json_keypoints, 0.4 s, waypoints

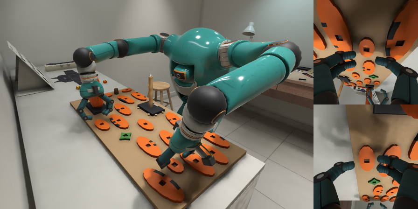R 650 19 850, -1 22 -98, -100 -7 -1, 46, tips 0 -32 130, 12 31 131, -12 31 131. L 570 374 849, -10 -39 -91, 99 -5 -9, 40, tips 0 29 130, 12 -28 131, -12 -28 131. Base. Camera 853 632 1206, -57 -69 -44, -77 63 1
{"right": {"points": [651.0, -6.7, 967.0, 682.9, 21.8, 850.1, 616.8, 17.0, 849.7], "thumb": [0.0, -32.2, 129.7], "index": [11.5, 31.1, 130.7], "middle": [-11.5, 31.1, 130.7]}, "left": {"points": [581.7, 421.0, 959.2, 599.3, 372.6, 846.8, 539.8, 375.6, 852.0], "thumb": [0.0, 28.9, 129.8], "index": [11.5, -27.9, 130.7], "middle": [-11.5, -28.0, 130.7]}, "base": [0.0, 0.0, 0.000]}

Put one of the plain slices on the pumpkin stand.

{"right": {"points": [650.9, -6.6, 967.0, 682.9, 21.8, 850.1, 616.9, 17.2, 849.6], "thumb": [0.0, -31.8, 129.9], "index": [11.5, 31.1, 131.1], "middle": [-11.5, 31.1, 131.1]}, "left": {"points": [580.0, 418.6, 934.7, 597.8, 370.1, 822.4, 538.3, 373.0, 827.6], "thumb": [0.0, 28.7, 129.7], "index": [11.5, -28.7, 130.5], "middle": [-11.5, -28.7, 130.5]}, "base": [-0.2, -0.1, 0.000]}
